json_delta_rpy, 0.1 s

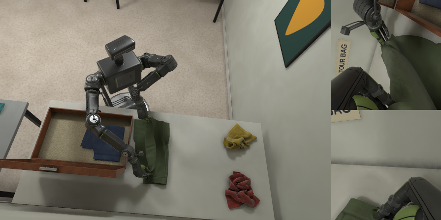R 772 -173 78, 42 58 -70, 81 -58 1, 0, tips 13 38 125, 22 50 126, 5 51 125, -13 47 122, -28 49 109. L 455 -3 188, 34 47 -81, -81 59 0, 0, tips 14 -36 125, 22 -52 126, 3 -51 126, -12 -47 122, -28 -49 109. Base. Camera 940 -310 1516, -33 30 -90, 52 85 10

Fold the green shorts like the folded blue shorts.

{"right": {"position": {"x": -0.2, "y": -0.1, "z": -0.5}, "rotation": {"roll": 0.5, "pitch": -0.4, "yaw": 0.0}}, "left": {"position": {"x": -2.8, "y": -4.0, "z": -4.4}, "rotation": {"roll": 2.4, "pitch": -2.0, "yaw": -0.1}}}
